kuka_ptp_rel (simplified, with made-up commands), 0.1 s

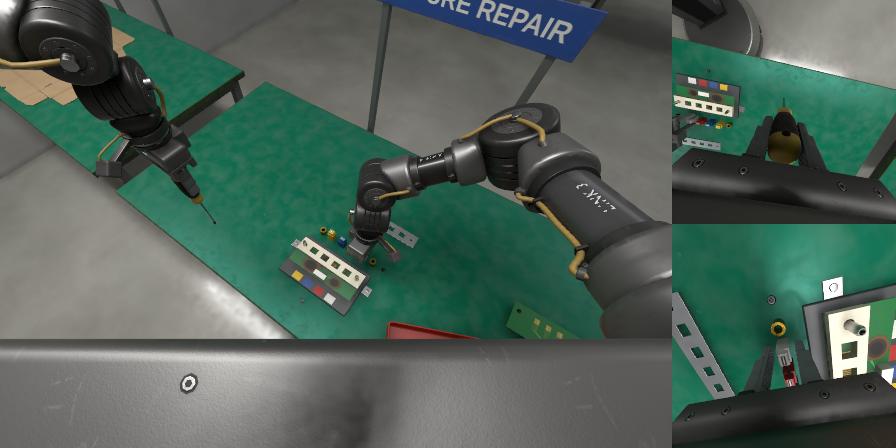R joints 74 7 -119 89 -59 -16 118, 436 -76 808, 0 0 -100, -81 58 0, 30. L joints 112 42 -120 117 -70 9 125, 471 301 1074, -1 0 -100, 60 80 0, 32. Torso joints 849. Base. Head 0 60. Camera 117 0 1528, 50 0 -87, 0 -100 0

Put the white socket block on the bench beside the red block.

R: PTP_REL {A1 0.96, A2 0.32, A3 0.73, A4 1.57, A5 -1.13, A6 0.20, A7 1.13}
L: GRIP(0.0)
